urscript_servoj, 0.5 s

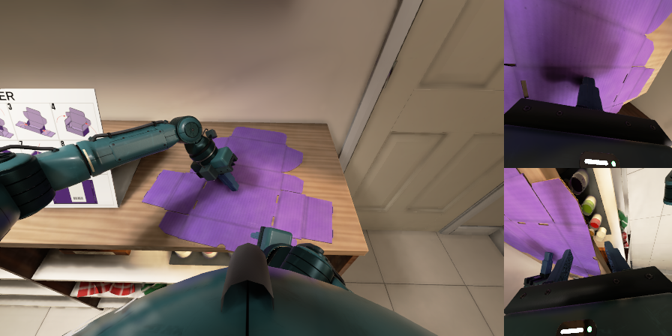R joints 0 16 -52 134 -3 -88 155, 304 -6 36, 48 31 -82, -87 24 -42, 60. L joints 67 26 -86 72 100 -64 22, 502 45 18, -12 -49 -86, -23 -83 51, 0. Torso joints 460. Base. Head -1 48. Camera 108 -1 526, 67 -1 -74, -1 -100 0
servoj([0.0014, 0.2827, -0.9130, 2.3302, -0.0579, -1.5365, 2.7038]) # right
rq_move(117) # right
servoj([1.1687, 0.4585, -1.4924, 1.2607, 1.7501, -1.1089, 0.3846]) # left
rq_move(255) # left
set_torso([0.460])
set_base([0.000, 0.000, 0.0000])
set_head([-0.0140, 0.8333])

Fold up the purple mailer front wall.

servoj([0.0036, 0.2812, -0.9116, 2.3291, -0.0556, -1.5392, 2.7030]) # right
servoj([1.1510, 0.4633, -1.5005, 1.2669, 1.7442, -1.1040, 0.3837]) # left
set_base([0.000, 0.000, 0.0002])
set_head([-0.0160, 0.8331])
